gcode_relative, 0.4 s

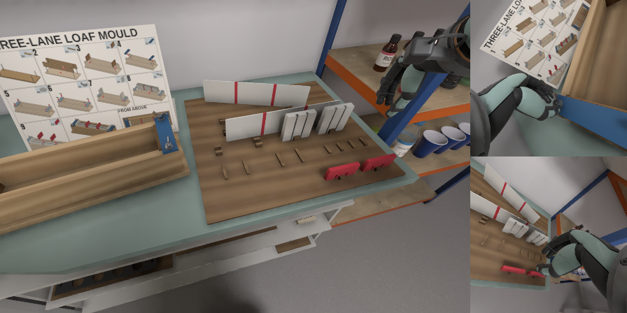R 463 -262 252, 0 0 -100, 98 -18 0, 21, tips 13 22 105, 20 56 105, 6 56 105. L 446 599 119, -1 0 -100, -98 20 1, 15, tips 14 -26 104, 20 -54 105, 5 -53 104. Base. Head 0 40. Camera 161 0 469, 65 0 -76, 0 -100 0

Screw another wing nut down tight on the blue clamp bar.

T1 G91 G1 X0.3 Y0.1 Z-0.1
T2 G91 G1 X2.3 Y0.0 Z0.2 A-0.1 B-0.6 C-36.5 S7.2
T2 M100 (thumb) -0.8 3.4 1.0
T2 M100 (index) 1.3 -0.7 0.5
T2 M100 (middle) 0.0 0.3 -0.1
